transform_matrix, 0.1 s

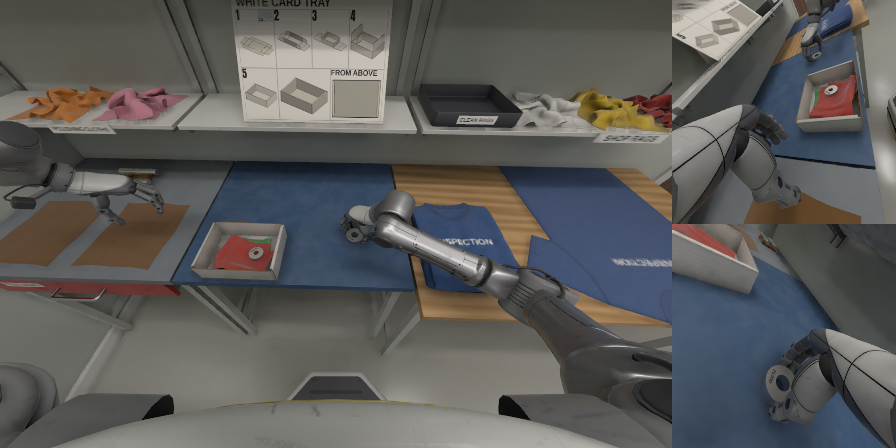R 593 -61 17, 1 2 -100, 70 71 2, 50, tips 13 16 134, 25 81 136, 6 82 135, -11 75 131. L 545 542 172, 0 0 -100, -58 82 0, 75, tips 11 -6 134, 25 -96 135, 7 -97 135, -11 -97 132. Base. Head 0 50. Camera 132 2 629, 64 0 -77, 0 -100 0
right matrix: -0.710 0.704 0.015 0.593 0.704 0.710 0.016 -0.061 0.001 0.022 -1.000 0.017; gripper: 0.050; thumb: 0.013 0.016 0.134; index: 0.025 0.081 0.136; middle: 0.006 0.082 0.135; ring: -0.011 0.075 0.131
left matrix: -0.817 -0.576 0.001 0.545 -0.576 0.817 0.003 0.542 -0.003 0.002 -1.000 0.172; gripper: 0.075; thumb: 0.011 -0.006 0.134; index: 0.025 -0.096 0.135; middle: 0.007 -0.097 0.135; ring: -0.011 -0.097 0.132
base: 0.000 0.000 0.000
head: 0.001 0.873

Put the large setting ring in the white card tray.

right matrix: -0.710 0.704 0.018 0.595 0.704 0.710 0.019 -0.061 0.001 0.026 -1.000 0.028; gripper: 0.035; thumb: 0.014 0.038 0.130; index: 0.024 0.068 0.133; middle: 0.006 0.074 0.133
left matrix: -0.817 -0.576 0.001 0.545 -0.576 0.817 0.003 0.542 -0.003 0.001 -1.000 0.172; gripper: 0.074
head: 0.002 0.873
